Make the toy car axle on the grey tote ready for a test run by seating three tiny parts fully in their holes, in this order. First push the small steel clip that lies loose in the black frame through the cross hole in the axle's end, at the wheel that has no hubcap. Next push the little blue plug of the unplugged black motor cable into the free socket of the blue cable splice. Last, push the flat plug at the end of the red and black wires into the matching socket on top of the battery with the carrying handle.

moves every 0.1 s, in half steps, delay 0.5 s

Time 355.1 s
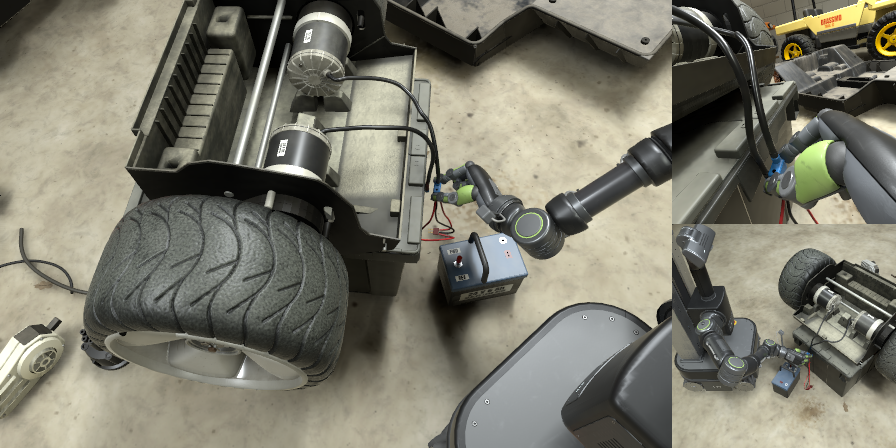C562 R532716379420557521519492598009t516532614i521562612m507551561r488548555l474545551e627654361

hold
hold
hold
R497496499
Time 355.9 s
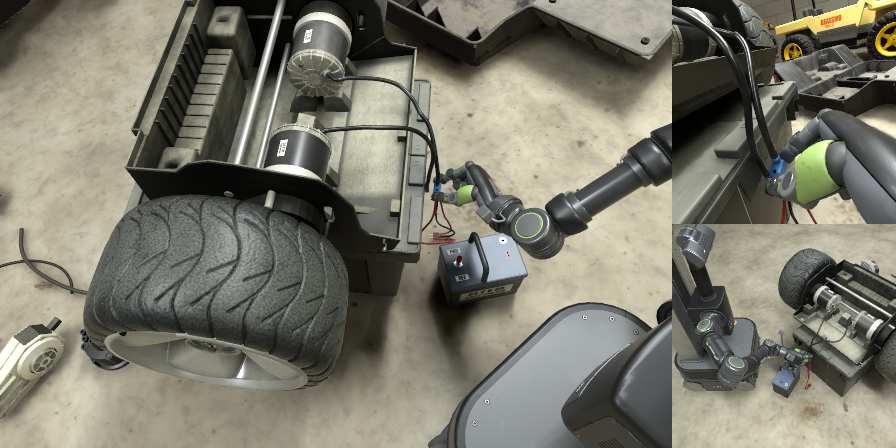C562 R532716379420557521519492598008t515532614i521562612m507551561r488548555l474545551e627654361

R496498500
hold
R496498500
hold
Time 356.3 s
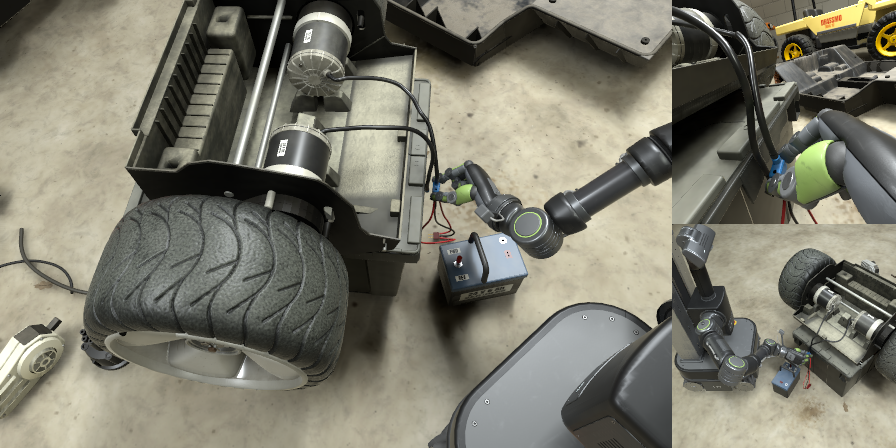C562 R531715379420557521519491598008t515532614i521562612m507551561r488548555l474545551e626654361

R496498500
R496498500
R500498500
hold
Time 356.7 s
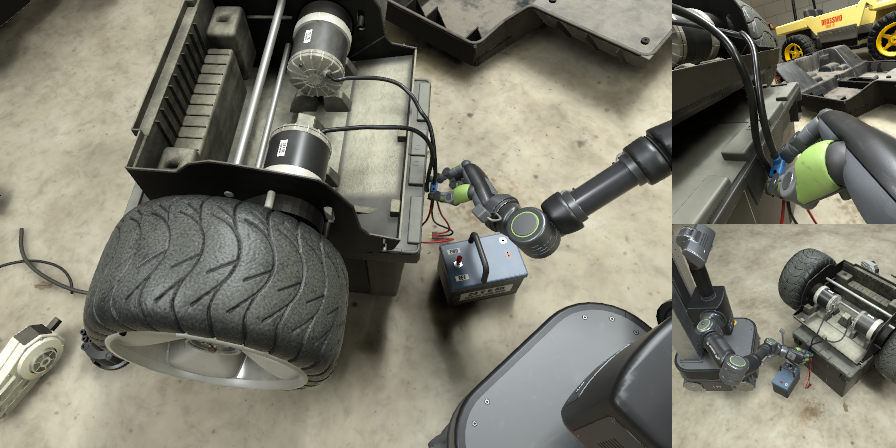C562 R531715379420557521519492598008t515532614i521562612m507551561r488548555l474545551e625653361

hold
hold
hold
Rt507526490
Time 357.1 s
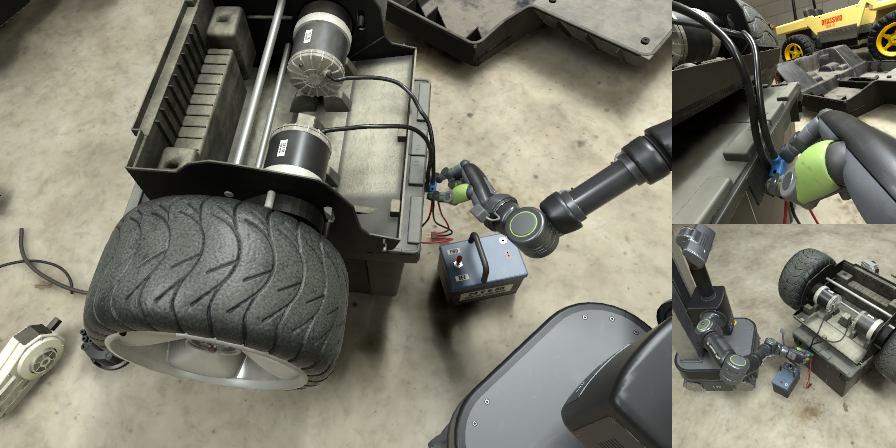C562 R530715379420557521519492598008t514532614i521562612m507551561r488548555l474545551e625653362

hold
R499502498
R500506500
R498510501
